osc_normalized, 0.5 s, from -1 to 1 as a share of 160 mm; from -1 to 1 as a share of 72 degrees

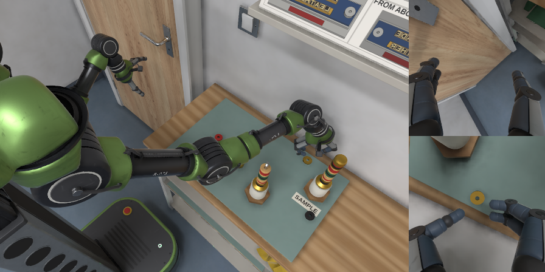R 720 -466 867, 2 -4 -100, -57 82 -5, 39, tips 0 -29 130, 12 28 131, -12 28 131. L 530 258 917, 64 10 -76, -61 -53 -59, 126, tips 0 75 145, 12 -74 147, -12 -74 147. Base. Camera 80 -552 1775, 39 39 -83, 68 -73 -2

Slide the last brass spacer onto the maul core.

[0.000, 0.003, -0.029, 0.005, 0.000, 0.000, 0.38, 0.000, 0.000, 0.000, 0.000, 0.000, 0.000, 0.000, 0.000, 0.000, 0.000, 0.000, 0.000, 0.000, 0.000, 0.000, -1.00, 0.000, 0.000, 0.000, 0.000, 0.000, 0.000, 0.000, 0.000, 0.000, 0.000, 0.000, 0.000]
